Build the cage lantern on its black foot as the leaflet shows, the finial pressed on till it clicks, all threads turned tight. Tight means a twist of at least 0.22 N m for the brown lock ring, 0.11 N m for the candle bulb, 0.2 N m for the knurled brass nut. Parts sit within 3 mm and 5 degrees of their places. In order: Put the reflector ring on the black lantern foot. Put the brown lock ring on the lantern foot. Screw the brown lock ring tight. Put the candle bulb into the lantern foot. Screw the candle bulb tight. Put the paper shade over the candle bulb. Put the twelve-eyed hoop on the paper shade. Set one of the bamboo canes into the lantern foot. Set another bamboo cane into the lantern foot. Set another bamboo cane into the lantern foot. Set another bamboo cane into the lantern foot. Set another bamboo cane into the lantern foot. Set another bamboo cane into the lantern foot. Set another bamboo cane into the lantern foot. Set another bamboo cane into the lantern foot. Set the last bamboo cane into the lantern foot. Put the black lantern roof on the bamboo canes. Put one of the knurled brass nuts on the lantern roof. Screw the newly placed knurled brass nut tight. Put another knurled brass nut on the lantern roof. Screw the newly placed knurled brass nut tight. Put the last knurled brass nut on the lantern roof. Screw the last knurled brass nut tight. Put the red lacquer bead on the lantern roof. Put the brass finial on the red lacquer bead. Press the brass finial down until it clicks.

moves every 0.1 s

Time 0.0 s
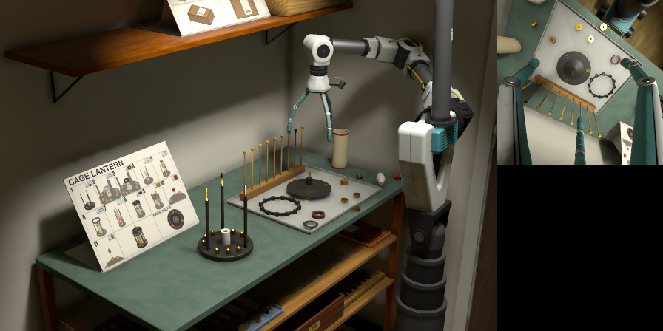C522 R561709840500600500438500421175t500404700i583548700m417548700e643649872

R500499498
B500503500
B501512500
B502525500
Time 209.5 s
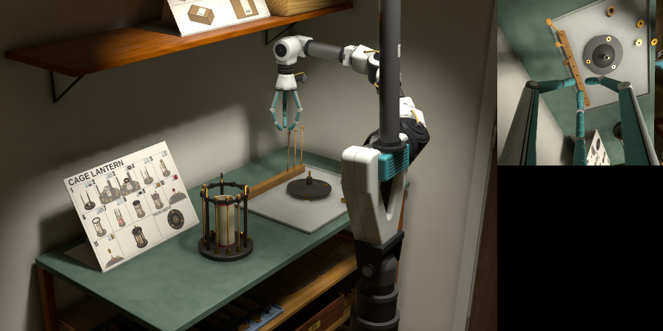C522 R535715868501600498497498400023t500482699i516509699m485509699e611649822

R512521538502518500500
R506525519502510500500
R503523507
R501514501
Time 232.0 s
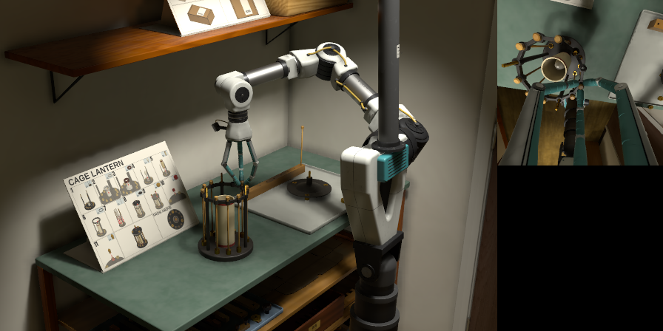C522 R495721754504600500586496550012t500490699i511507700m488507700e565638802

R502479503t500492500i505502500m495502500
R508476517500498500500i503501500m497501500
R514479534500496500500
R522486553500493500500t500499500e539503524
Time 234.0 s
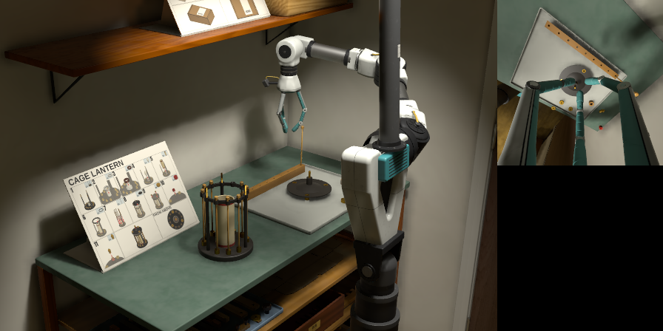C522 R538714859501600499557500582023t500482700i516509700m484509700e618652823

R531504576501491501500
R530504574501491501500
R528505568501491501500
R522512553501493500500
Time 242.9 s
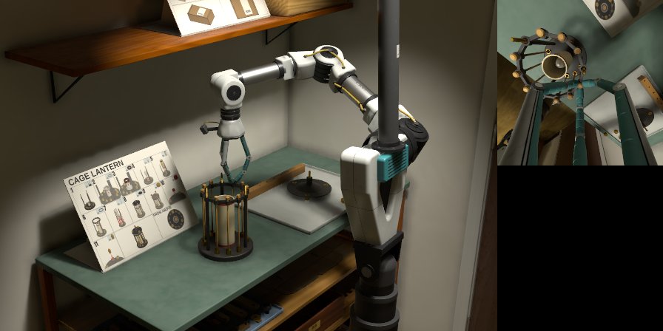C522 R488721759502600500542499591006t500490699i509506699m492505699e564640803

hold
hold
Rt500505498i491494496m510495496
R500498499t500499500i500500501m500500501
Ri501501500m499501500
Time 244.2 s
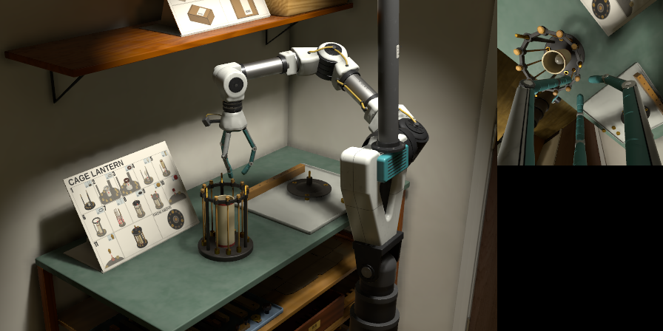C522 R491715763502600500542499591042t500473699i524514699m476514699e568638804

R541511553e552510533
R547519560500500501500
R549523562
R550524563
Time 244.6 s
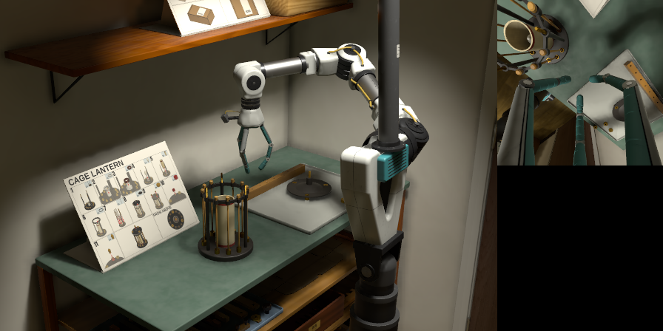C522 R505720781501600500542500591043t500472699i524514699m475514699e587642815

R549525563e563523524
R549524563e563522519
R549524562
R549524562501500500500
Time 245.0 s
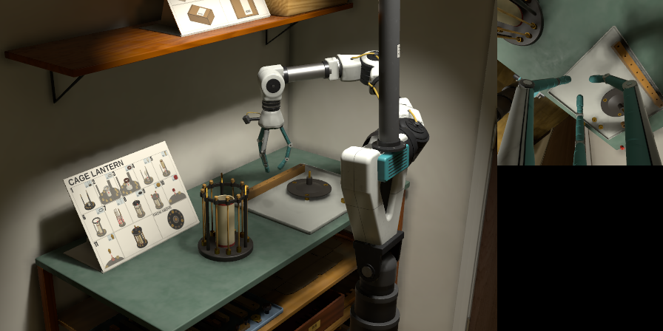C522 R521728802501600500542500591043t500472699i524514699m475514699e608650822

R549525563
R549525563e556525504
R549525563e553524501
R548525562501500500500e550522498
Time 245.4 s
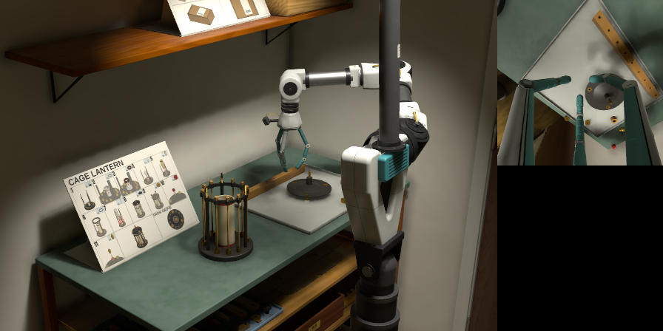C522 R538737823500600500542500591043t500472699i524514699m475514699e626658824

R546524560e543522497
R542522553e536519496
R535518545
R526513532500500500500
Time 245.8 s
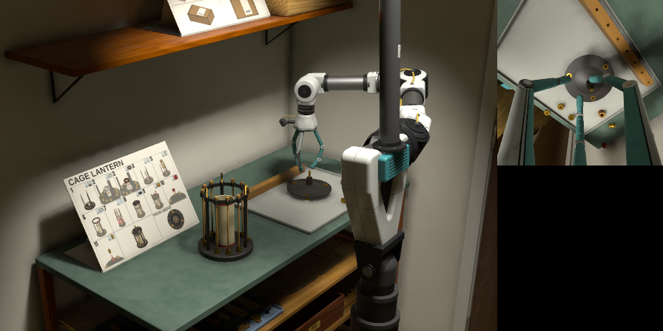C522 R551744840500600500542500591043t500472699i524514699m475514699e639664822

R517509521
R509504511
R504501504501500500500
hold
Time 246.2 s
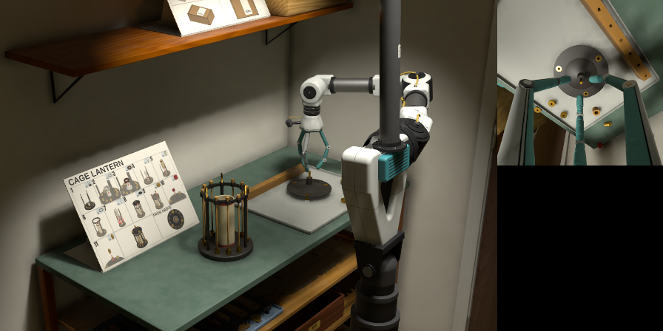C522 R557748848500600500542500591043t500472699i524514699m475514699e642666822

hold
hold
hold
R500507499
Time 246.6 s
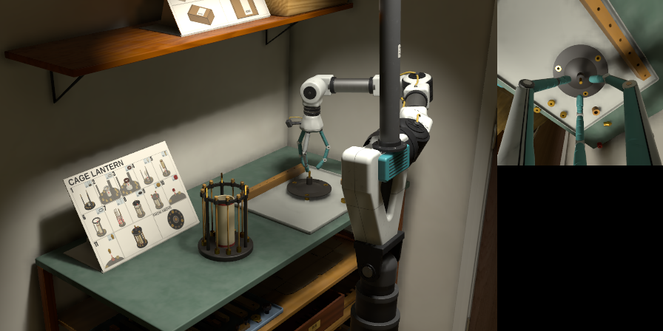C522 R557748848500600500542500591043t500472699i524514699m475514699e642666822

R500517499
R500525500
R499527500
R500524499
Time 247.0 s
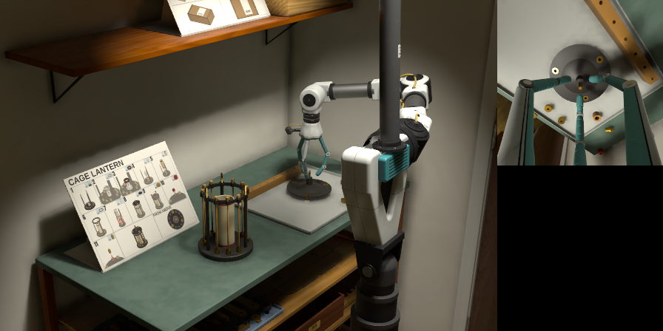C522 R556756848500600500542500591043t500472699i524514699m475514699e641668822

R500521498
R500513498
hold
hold
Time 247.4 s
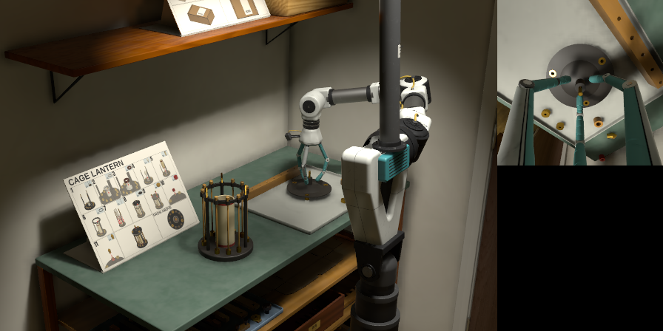C522 R556760848500600500542500591043t500472699i524514699m475514699e640670823

hold
Rt500502500i498499500m503499500
Rt500504500i496498500m505498500
Ri496498500
Rt500504500i496498500m504497500
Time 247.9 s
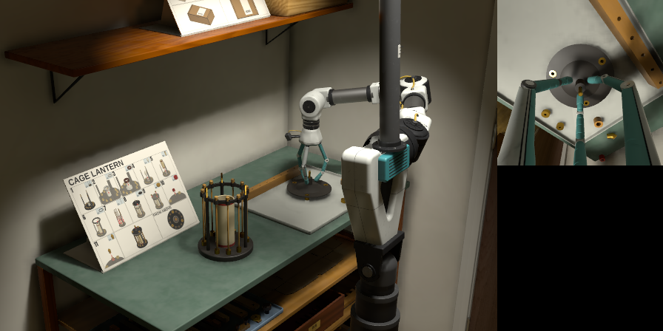C522 R556760848500600500542500591034t500476699i520512699m480512699e640670823

Rt500504500i496497500m504497500
Rt500504500i496497500m504497500
Rt500504500i496498500m504498500
Rt500504500i496498500m504498500
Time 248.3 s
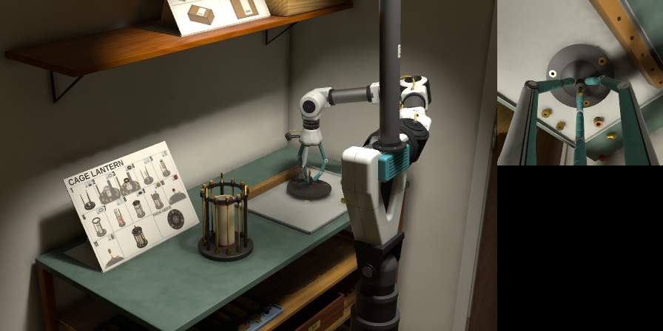C522 R556760848500600500542500591023t500482699i515509699m485509700e640670823

Rt500504500i496498500m504498500
Rt500504501i496498500m501500500
Rt500504501i500500499
Rt500501500i497498499m504498499
Rt500504497i492495497m510494496
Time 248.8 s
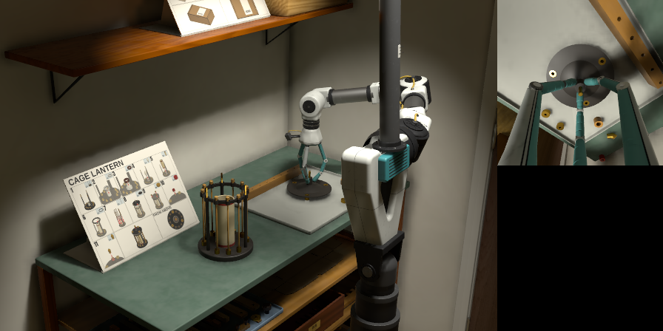C522 R556760848500600500542500591019t500485700i514508699m485509700e640670823

R501499499t500508496i487493496m514492495
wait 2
R500497498
R500488498
R499476497t500508497i487494495
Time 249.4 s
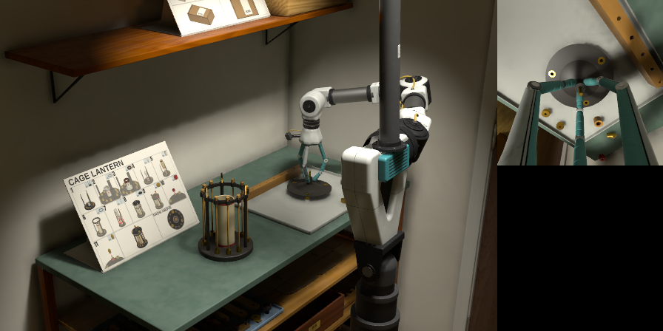C522 R557759848500600500542500591017t500486699i513507699m486507699e641670822

R494464489500502500500t500509497i487493495m514493495e500489498
R488456479500504500500e496484499
R479453465500506500500
R473452456500508500500
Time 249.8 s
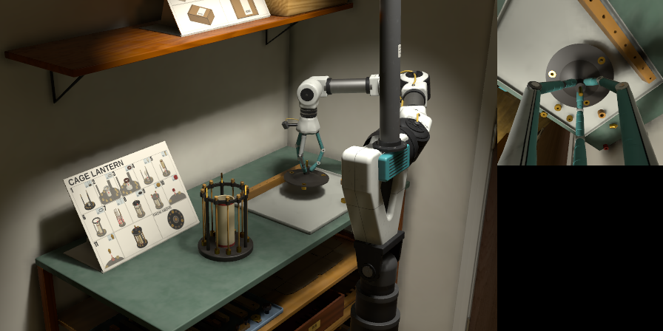C522 R553748843500600500545500589017t500486698i513507699m486508699e640665822

R469452449500510500500
R468453447500511500500
R467453445500511500500
R467454445500511500500i486494495e468474499
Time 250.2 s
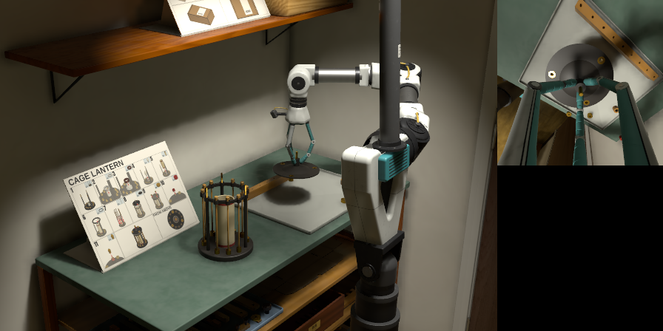C522 R541731825500600501556500583017t500486698i513507699m486508699e632659823

R466455444499511500500e465471497
R465456444499511500500
R465458443499511500500
R464460443500511500500
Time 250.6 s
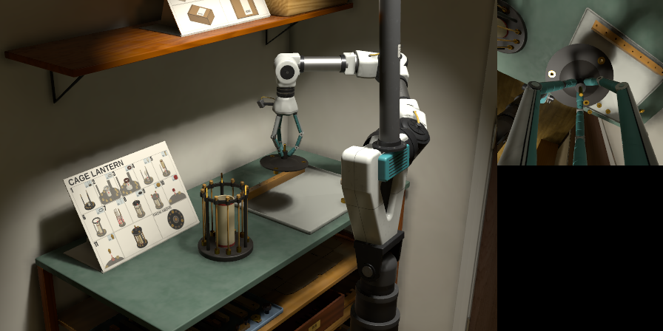C522 R529717807500600500566500575017t500486698i513507699m486508699e619648822

R462464442500511500500e455471488
R461466441500511500500e452470484
R460468440500510500500e450471481
R459471440500510500500e449474478
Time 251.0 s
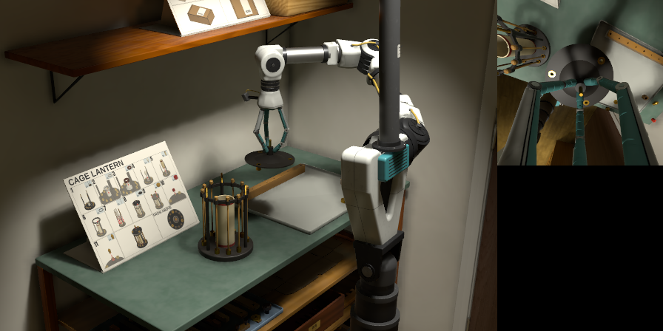C522 R516707788500600500575499566017t500486698i513507699m486508699e602638817

R458473439500510500500e448476475
R457476439500511500500e448478472
R457479438499511501500e448480469
R456481438500511501500e449482466
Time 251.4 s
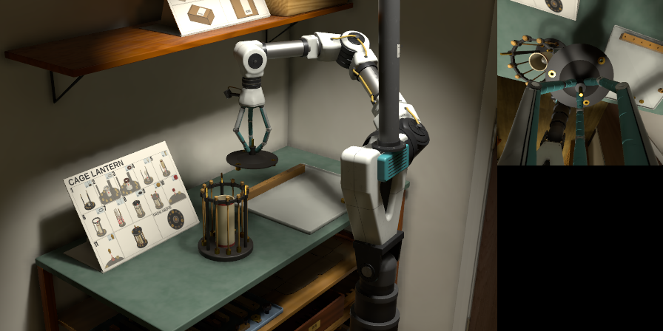C522 R501699769501600500583499556017t500486698i513507699m486508699e584630807

R456482438500511501500e449485462
R457483439500511500500e450487459
R460490444500510500500e455492461
R466498451500508501500e461497467
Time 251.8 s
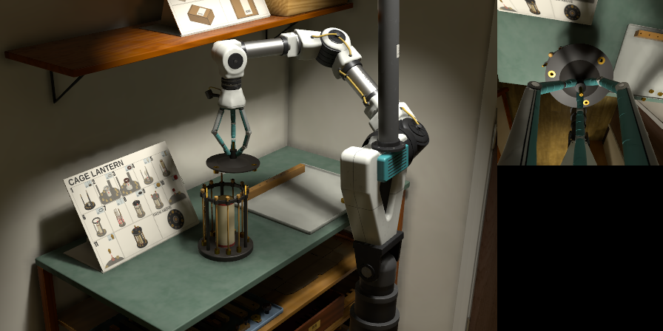C522 R487695750501600501589499546017t500486698i513507699m486508699e566625794

R477509466500505501500e473503479
R487516480500503501500e483507491
R495514492e493507499
Re497505502
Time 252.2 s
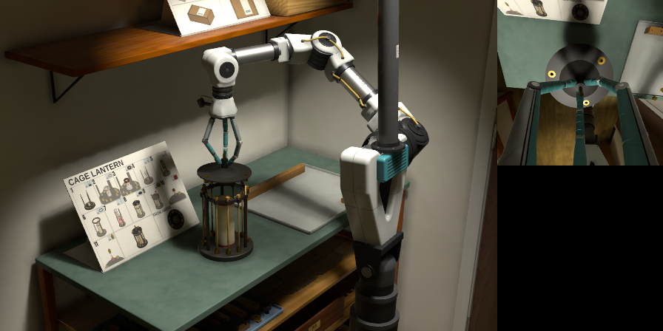C522 R482699743501600501590499543017t500486698i513507699m486508699e559626789

hold
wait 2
R500499498
hold
Rt500508498i485495495m515493495
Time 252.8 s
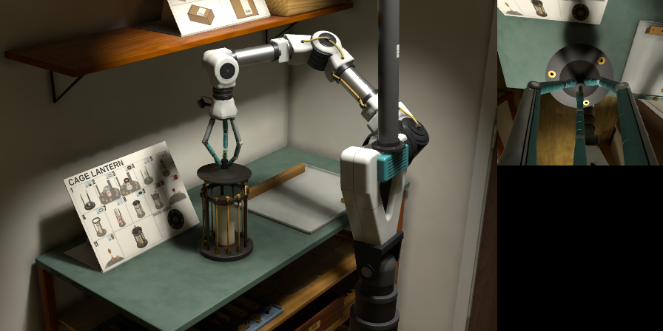C522 R482700744500600500590500543017t500486698i513507699m486508699e559626789

R500502498501501499500
R500505498502502497500
R499509498
R499512497
